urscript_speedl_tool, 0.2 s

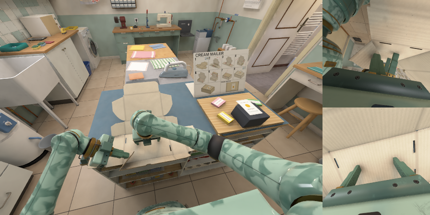R -67 509 262, -3 98 18, 98 0 18, 93. L -154 480 180, 77 64 3, -4 0 100, 0. Base. Head -12 46. Camera 525, 0 71 70, 100 0 0

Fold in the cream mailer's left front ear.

speedl(in_tool([0.000, 0.000, 0.000, 0.00, 0.00, 0.00]), a=5) # right
rq_move(38) # right
speedl(in_tool([0.101, 0.189, -0.187, -0.25, -0.15, -0.18]), a=5) # left
rq_move(255) # left
set_base([0.000, 0.000, 0.00])
set_head([0.00, 0.00])
